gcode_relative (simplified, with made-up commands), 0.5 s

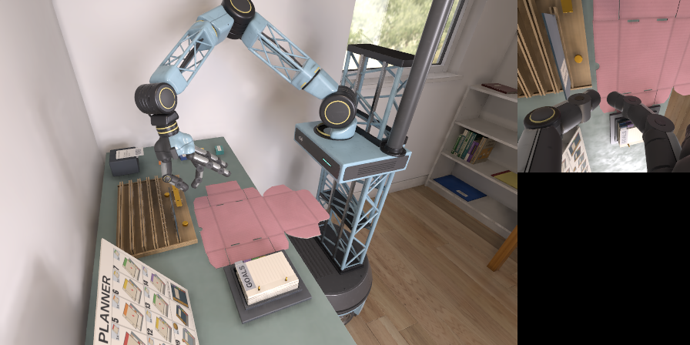R 664 112 190, -19 11 -97, -98 9 20, 8, tips 0 -16 176, 30 125 157, 0 14 178, -30 125 157. Base. Camera 728 865 717, -31 -78 -55, -94 35 3

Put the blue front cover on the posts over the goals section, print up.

G91 G1 X55.3 Y-20.0 Z-30.9 A-4.4 B-4.2 C6.1 S7.4
